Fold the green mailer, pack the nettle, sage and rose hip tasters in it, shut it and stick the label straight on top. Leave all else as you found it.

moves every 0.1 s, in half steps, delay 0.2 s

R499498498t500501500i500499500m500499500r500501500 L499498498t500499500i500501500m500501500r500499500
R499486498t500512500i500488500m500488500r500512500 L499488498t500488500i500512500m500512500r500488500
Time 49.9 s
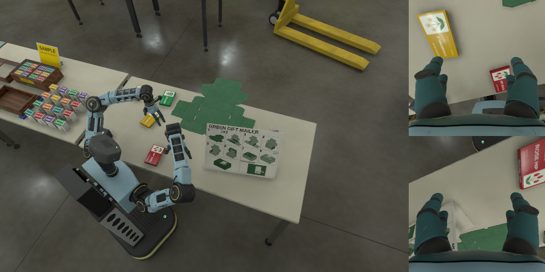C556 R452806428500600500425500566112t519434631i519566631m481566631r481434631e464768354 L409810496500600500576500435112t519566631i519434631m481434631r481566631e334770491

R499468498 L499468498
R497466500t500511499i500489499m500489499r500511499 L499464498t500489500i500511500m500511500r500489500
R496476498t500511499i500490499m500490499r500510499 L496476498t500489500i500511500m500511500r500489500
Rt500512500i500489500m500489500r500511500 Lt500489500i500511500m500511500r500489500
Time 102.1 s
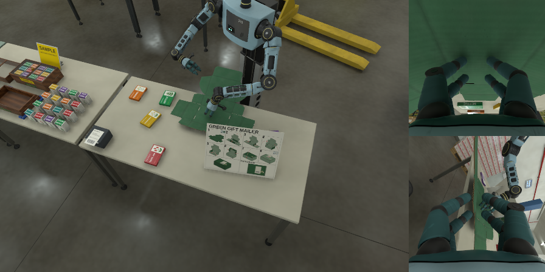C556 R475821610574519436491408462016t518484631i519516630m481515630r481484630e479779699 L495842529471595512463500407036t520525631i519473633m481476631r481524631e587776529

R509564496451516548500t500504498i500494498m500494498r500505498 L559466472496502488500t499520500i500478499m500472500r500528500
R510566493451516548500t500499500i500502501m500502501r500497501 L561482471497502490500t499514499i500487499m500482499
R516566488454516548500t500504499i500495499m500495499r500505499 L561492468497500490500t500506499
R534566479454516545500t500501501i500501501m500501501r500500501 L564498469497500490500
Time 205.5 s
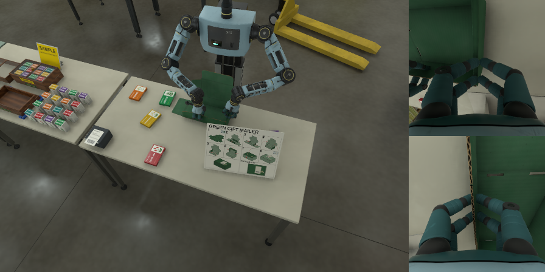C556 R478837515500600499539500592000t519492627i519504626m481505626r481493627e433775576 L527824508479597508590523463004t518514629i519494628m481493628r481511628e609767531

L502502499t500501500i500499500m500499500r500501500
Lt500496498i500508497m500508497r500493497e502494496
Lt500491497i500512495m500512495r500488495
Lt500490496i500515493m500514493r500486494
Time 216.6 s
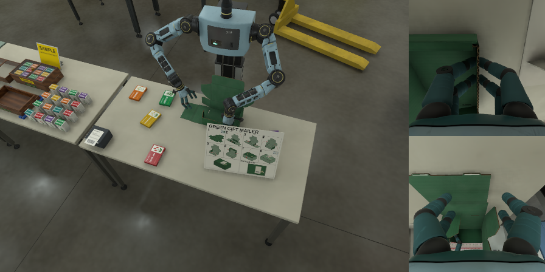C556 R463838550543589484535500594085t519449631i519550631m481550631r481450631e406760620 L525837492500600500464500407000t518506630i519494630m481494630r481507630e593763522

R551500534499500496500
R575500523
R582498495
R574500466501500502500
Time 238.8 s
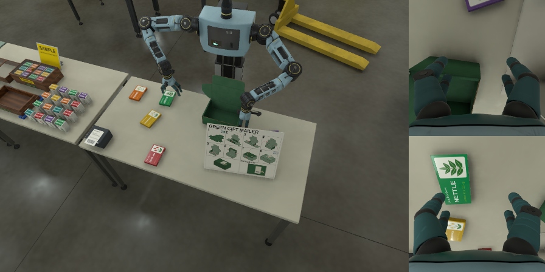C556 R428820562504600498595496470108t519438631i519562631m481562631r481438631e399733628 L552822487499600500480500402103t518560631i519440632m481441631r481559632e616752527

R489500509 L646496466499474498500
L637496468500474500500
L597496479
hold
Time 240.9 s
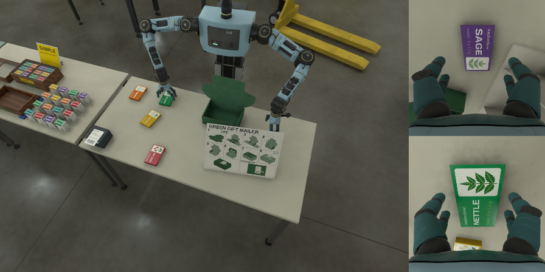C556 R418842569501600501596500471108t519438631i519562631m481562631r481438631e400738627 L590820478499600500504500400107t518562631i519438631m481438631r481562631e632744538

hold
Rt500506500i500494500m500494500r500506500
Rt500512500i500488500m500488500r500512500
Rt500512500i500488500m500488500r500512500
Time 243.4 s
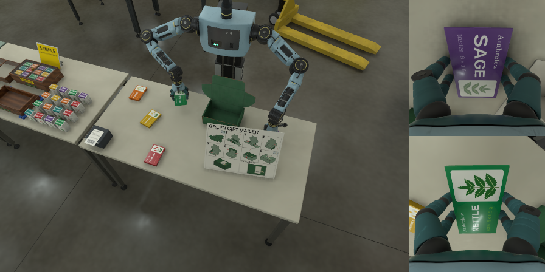C556 R447826552500600501599500514078t519454631i519548632m481547632r481454632e402751610 L591845478500600500504500400086t518550631i519448631m481447631r481552631e626753535

R614476418499440498500 Lt500496501i500506501m500504501r500495501
R614478422499440498500 Lt500490501i500515501m500512501r500486501
R617480426499444498500 Lt500484500i500524500m500522500r500479500
R619486429499448498500 Li500524499m500523499r500478499
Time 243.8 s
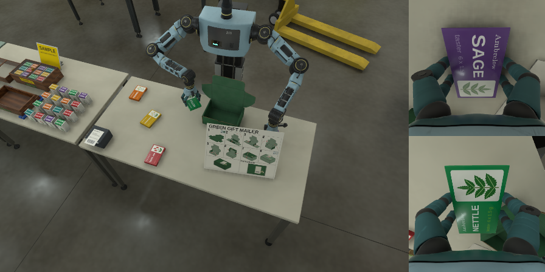C556 R468822538500600501588500548078t519454631i519548632m481547632r481454632e412761589 L591845478500600500504500400082t519548631i519450631m481450631r481549631e626753535

R623488431497450500500 Lt500485499
R623492434497452500500 Lm500521499
R624492435497454500500
R624494435499454498500
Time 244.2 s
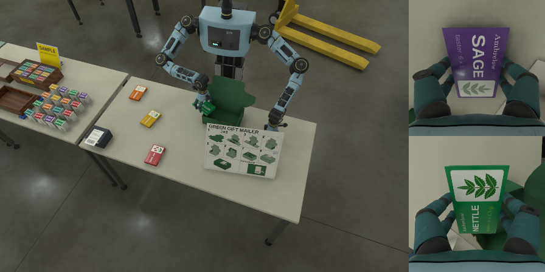C556 R489819524500600501567499574078t519454631i519548632m481547632r481454632e428764570 L591845478500600500504500400077t519546631i519452631m481452632r481546632e626753535

R618494440499456498500 L500500503
R581494458498470497500
R539496482
R509498496496496498500
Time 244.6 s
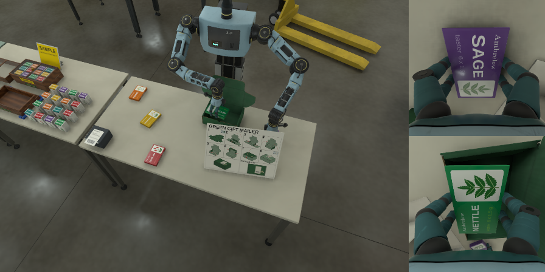C556 R511818512499600502543499590078t519454631i519548632m481547632r481454632e449762557 L591845478500600500504500400077t519545631i519452631m481452632r481546632e626753535

R498500501
hold
hold
hold
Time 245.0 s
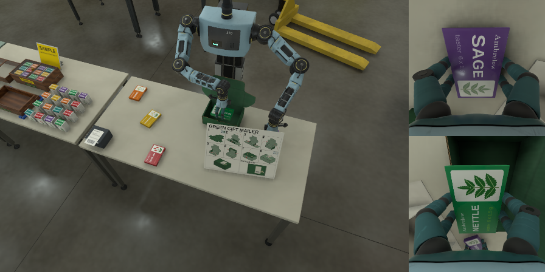C556 R516818510499600501537500593078t519454631i519548632m481547632r481454632e454761555 L591845478500600500504500400077t519545631i519452631m481452632r481546631e626753535

R497500502
hold
hold
R497498502
hold
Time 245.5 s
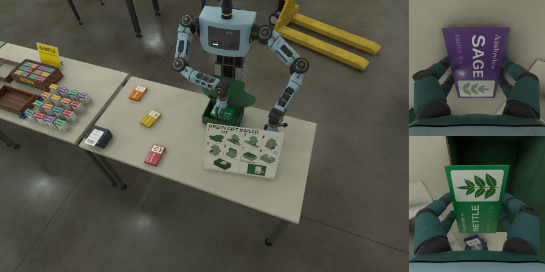C556 R516818510500600500537500593078t519454631i519548632m481547632r481454632e454761555 L591845478500600500504500400077t519545631i519452631m481452632r481546631e626753535

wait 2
R509526521
R516556538
R516582538
R511592527
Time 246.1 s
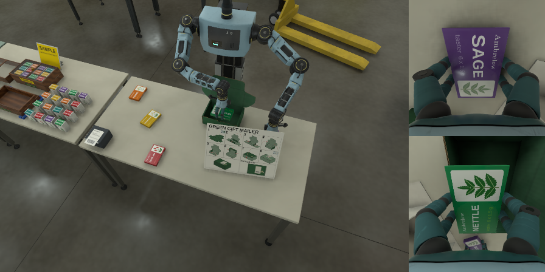C556 R516820511500600500537500593078t519454631i519548632m481547632r481454632e454761555 L591845478500600500504500400077t519545631i519452631m481452632r481546631e626753535

R504592515
R502584509
R499566506
R498548504t500509500i500484500m500485500r500514500
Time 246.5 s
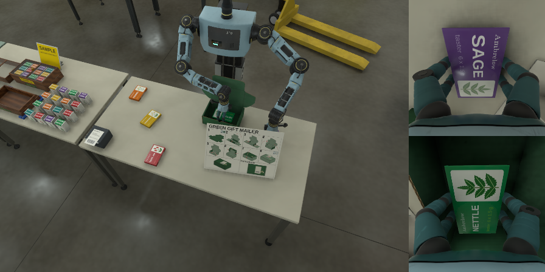C556 R518836515499600501537499593078t519454631i519548632m481547632r481454632e456768559 L591845478500600500504500400077t519545631i519452631m481452632r481546631e626753535

R498526504t500503500i500495500m500495500r500505500
Rt500499500i500501500m500501500r500499500
Rt500497500i500503500m500503500r500497500
Rt500496500i500505500m500505500r500496500
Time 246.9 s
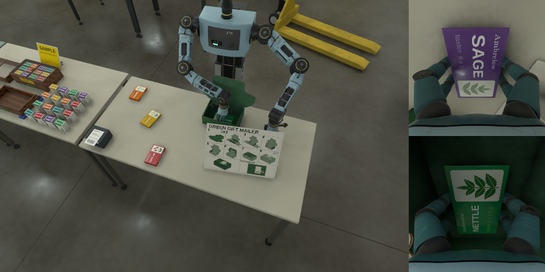C556 R518844516500600501537500593080t519453631i519548631m481548631r481452632e459771560 L591845478500600500504500400077t519545631i519452631m481452632r481546631e626753535

Rt500493500i500506500m500506500r500494500
Ri500504500m500504500r500494500
Rt500497500
hold
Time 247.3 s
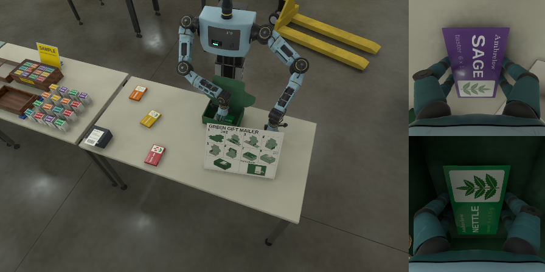C556 R518845516500600500537500593091t519446631i519554631m481554632r481447632e459771561 L591845478500600500504500400077t519545631i519452631m481452632r481546631e626753535

hold
R498448501e486478488 L500452503
R497396500t500493500i500507500m500507500r500493500e471462479 L500412503
R487362503500504500500 L498414501
R469364509500510500500 L497450502
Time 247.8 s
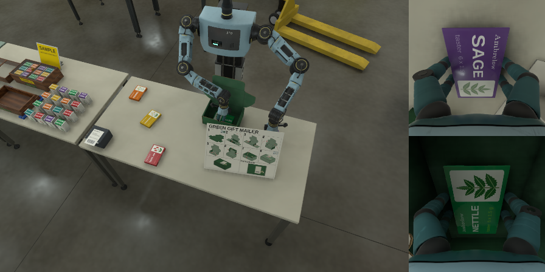C556 R518843516500600500537500593094t519445631i519555631m481555632r481444632e458770560 L591844478500600500504500400077t519545631i519452631m481452632r481546631e627752536

R429402516501526502500 L498482501
R390444524503542500500
R362478530503554500500
R353494535503558500500
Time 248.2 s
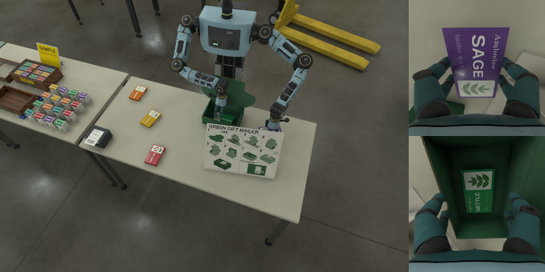C556 R513820517500600499543501590108t519438631i519562631m481562631r481438632e448763558 L591833478500600500504500400077t519545631i519452631m481452632r481546631e630747537

R350500537501560502500
R351502536501560502500
R351502536501560502500
R351502536503560500500
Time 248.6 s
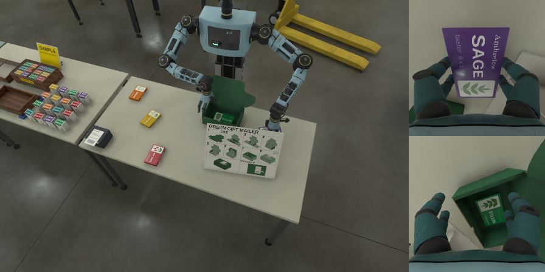C556 R489818522500600500570500571108t519438631i519562631m481562631r481437632e428763569 L591833478500600500504500400077t519545631i519452631m481452632r481546631e630747537

R352502540501560502500
R353502545501558502500
R356502552501558502500
R358502558501558502500
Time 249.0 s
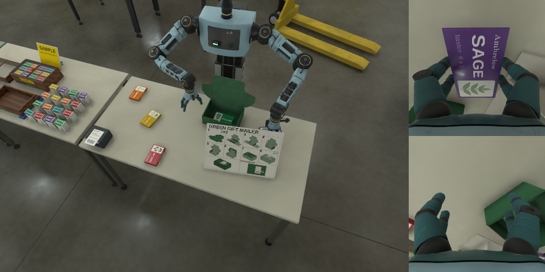C556 R463818528500600500591500541108t519438631i519562631m481562631r481437632e413760586 L591833478500600500504500400077t519545631i519452631m481452632r481546631e630747537

R362502563501558502500
R362500563501558502500
R362500563501558502500
R363500562501558502500
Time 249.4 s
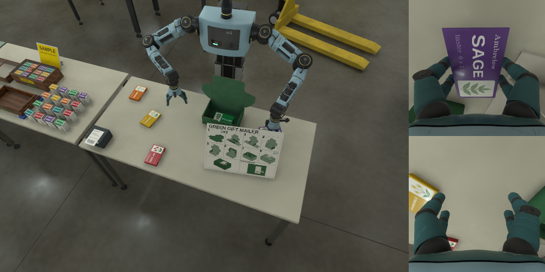C556 R438819538500600500600500506108t519438631i519562631m481562632r481437632e403752605 L591833478500600500504500400077t519545631i519452631m481452632r481546631e630748537

R363500562501558502500
R363500565501558502500
R368500571500558500500
R370500577498556501500
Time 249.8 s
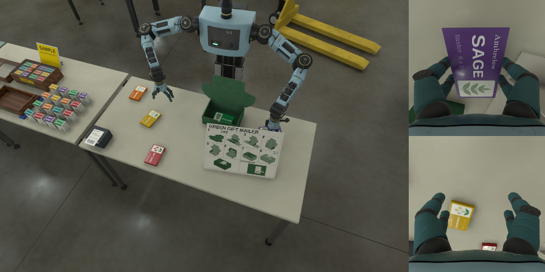C556 R414819549500600501596500471108t519438631i519562631m481562632r481437632e399740620 L591833478500600500504500400077t519545631i519452631m481452632r481546631e630748537

R374500582500556503500
R376500585501556502500
R377500586501556502500
R377500586501556502500
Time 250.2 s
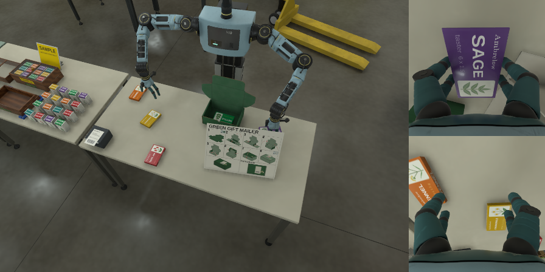C556 R390819561500600500580500440108t519438631i519562631m481562632r481437632e400730629 L591833478500600500504500400077t519545631i519452631m481452632r481546631e630748537

R379500588500554503500
R379500588500554503500 Li501522499m501521499r501480499
R379500588500556503500 Li501522499m501521499r501480499
R385500583501552502500 Li501522499m501521499r501480499
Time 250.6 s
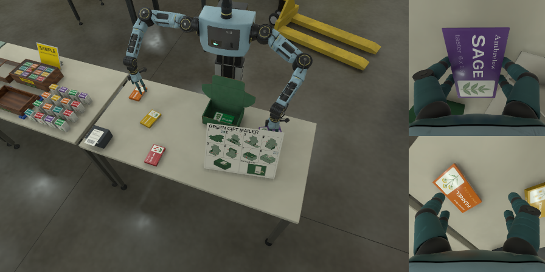C556 R369820577501600501554500416108t519438631i519562631m481562632r481437632e401724633 L591833478500600500504500400077t519545631i519452631m481452632r481546631e630748537

R421500558501536502500 Li501522499m501521499r501480499
R462500529 Li501522499m501521499r501480499
Li501522499m501521499r501480499
Li501522499m501521499r501480499
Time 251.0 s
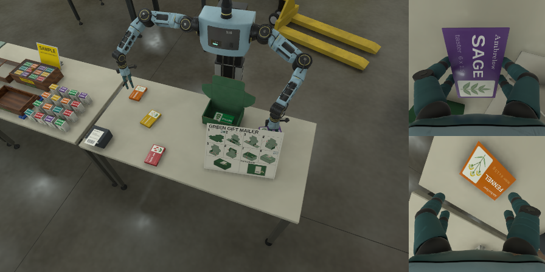C556 R349820591501600500526500404108t519438631i519562631m481562632r481437632e400726632 L591833478500600500504500400077t519545631i519452631m481452632r481546631e630748537

Li501522499m501521499r501480499
Li501522499m501521499r501480499
Li501522499m501521499r501480499
Li501522499m501521499r501480499
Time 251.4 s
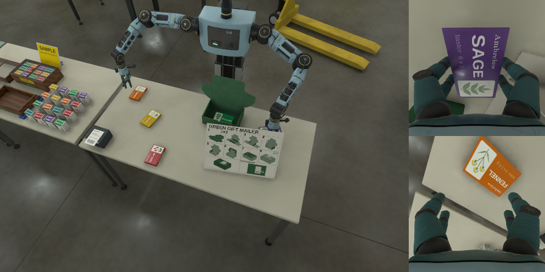C556 R347820592500600501524501403108t519438631i519562631m481562632r481437632e400727632 L591833478500600500504500400077t519545631i519452631m481452632r481546631e630748537

R506498501 L500498500i501522499m501521499r501480499
Li501522499m501521499r501480499
Li501522499m501521499r501480499
R501498502 Li501522499m501521499r501480499
Li501522499m501521499r501480499
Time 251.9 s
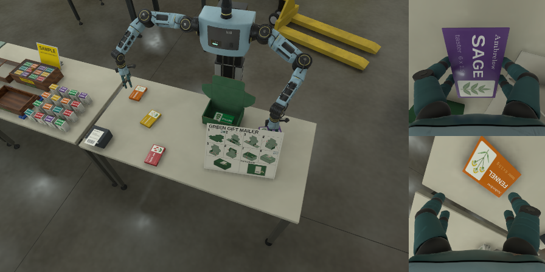C556 R348820592500600501525501403108t519438631i519562631m481562632r481437632e400726632 L591833478500600500504500400077t519545631i519452631m481452632r481546631e630748537

Li502522499m502521499r502480499
Li502522499m502521499r502480499 B500499502
Li502522499m502521499r502480499 B500498509
Li502522499m502521499r502480499 B500495519
Li502522499m502521499r502480499 B499492529
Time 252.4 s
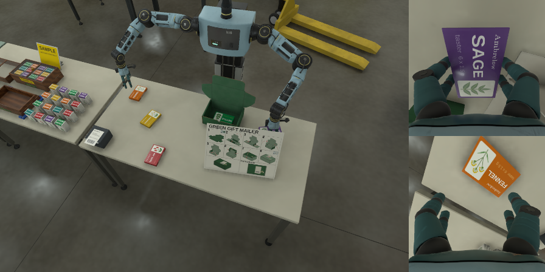C556 R348820590500600501526501403108t519438631i519562631m481562632r481437632e400726631 L592833479500600500505500400077t519545631i519452631m481452632r481546631e630748538

Li502522499m502521499r502480499 B499489538
Li502522499m502521499r502480499 B499487546
Li502522499m502521499r502480499 B499485554
Li502522499m502521499r502480499 B499483561
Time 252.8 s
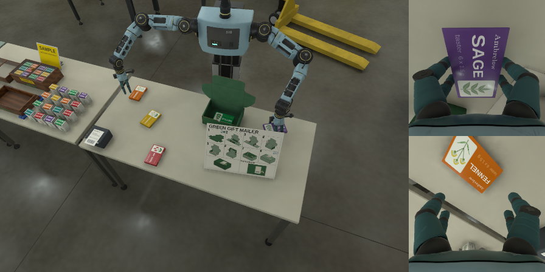C556 R347820575500600501534501406108t519438631i519562631m481562632r481437632e396726622 L601833486500600500515500401077t519545631i519452631m481452632r481546631e633748547

Lt499486500i502522499m502521499r502480499 B500482567
Li502522499m502521499r502480499 B500480572
Li502522499m502521499r502480499 B500479576
Li502522499m502521499r502480499 B499478578
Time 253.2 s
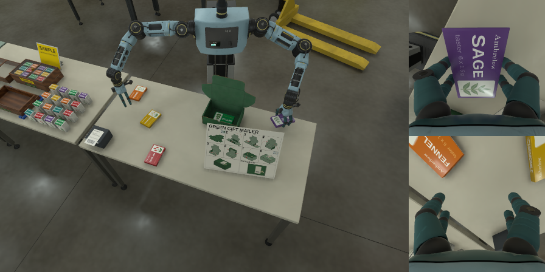C556 R351820543500600501552501414108t519438631i519562631m481562632r481437632e390726600 L616833505500600500533500406077t518545631i519452631m481452632r481546631e636748569

Li502522499m502521499r502480499 B499478579
Li502522499m502521499r502480499 B499478580
Li502522499m502521499r502480499 B500478579
Li502522499m502521499r502480499 B500479576
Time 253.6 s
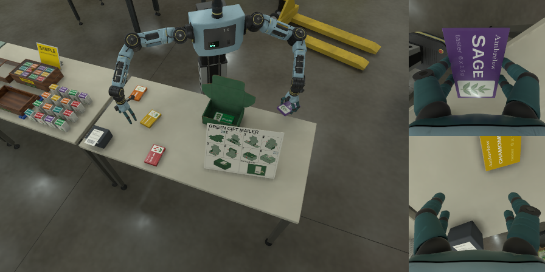C556 R366820501499600501573501431108t519438631i519562631m481562632r481437632e388726563 L632833535500600500557500418077t518546631i519452631m481452632r481546631e633748605

Li502522499m502521499r502480499 B500480572
Li502522499m502521499r502480499 B499482568
Li502522499m502521499r502480499 B499483562
Li502522499m502521499r502480499 B499485555
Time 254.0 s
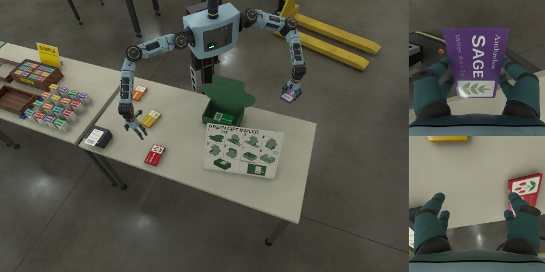C556 R384820473499600501585501447108t519438631i519562631m481562632r481437632e393727542 L638833559500600500572500431077t518546631i519452631m481452632r481546631e626748625

Li501522499m502521499r501480499 B499487547
Li501522499m501521499r501480499 B500489539
Li501522499m501521499r501480499 B500492530
Li501522499m501521499r501480499 B500495520
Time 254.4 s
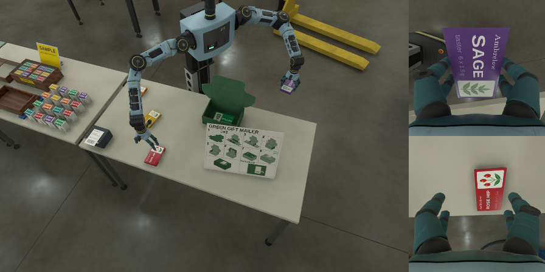C556 R403820452499600500593501462108t519438631i519562631m481562632r481437632e402726519 L639833581500600500583500444077t518546631i519452631m481452632r481546631e615748647

Li501522499m501521499r501480499 B499497510
Li501522499m501521499r501480499
Li501522499m501521499r501480499
Li501522499m501521499r501480499
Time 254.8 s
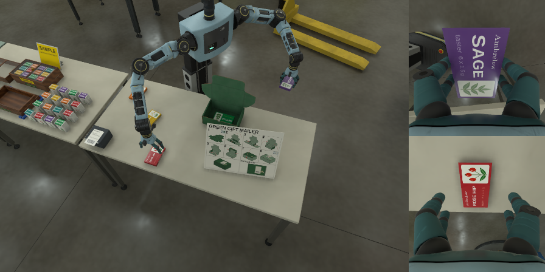C556 R409820448499600500594501466108t519438631i519562631m481562632r481437632e404726514 L639833586500600500585500448077t518546631i519452631m481452632r481546631e612748651

Li501522499m501521499r501480499
Li501522499m501521499r501480499
Li501522499m501521499r501480499
Li501522499m501521499r501480499
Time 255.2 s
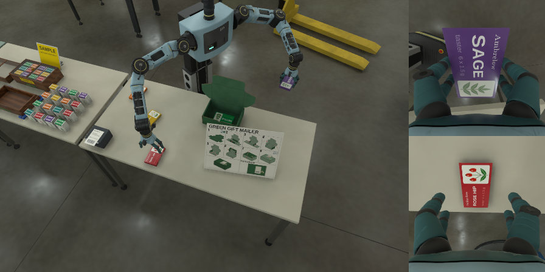C556 R408820448499600500594501466108t519438631i519562631m481562632r481437632e404726515 L639833586500600500585500448077t518546631i519452631m481452632r481546631e612748651

Li501522499m501521499r501480499
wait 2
R498540504
R496580505500502500500
R496612508
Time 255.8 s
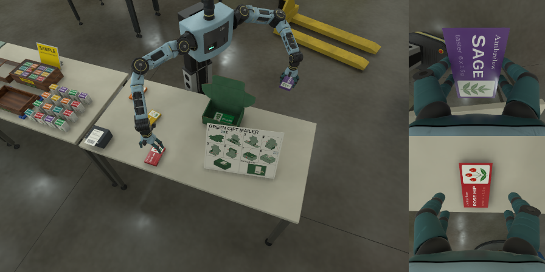C556 R408820448499600500594501466108t519438631i519562631m481562632r481437632e404726515 L639833586500600500585500448077t518546631i519452631m481452632r481546631e612748651

R495614506499504498500
R495594506
R496568505
R498536507
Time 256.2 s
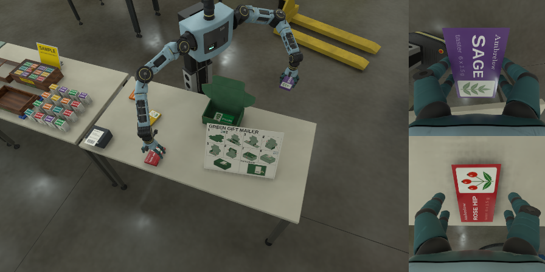C556 R407840449500600501593500464108t519438631i519562631m481562632r481437632e409740510 L639833586500600500585500448077t518546631i519452631m481452632r481546631e612748651

R499516506
hold
Rt500505500i500495500m500495500r500504500
Rt500511500i500489500m500489500r500510500
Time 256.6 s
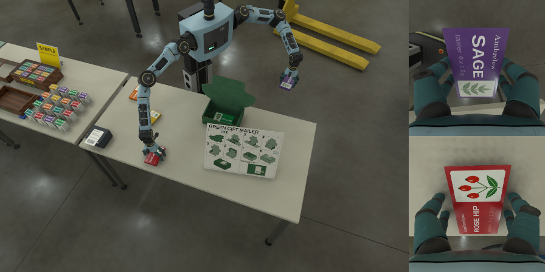C556 R407845450500600500593500464108t519438631i519562631m481562632r481437632e411743510 L639833586500600500585500448077t518546631i519452631m481452632r481546631e612748651

Rt500511499i500489499m500489499r500510499
Rt500511499i500490499m500490499r500510499
Rt500509500i500490500m500490500r500510500
Rt500501500i500495500m500495500r500504500
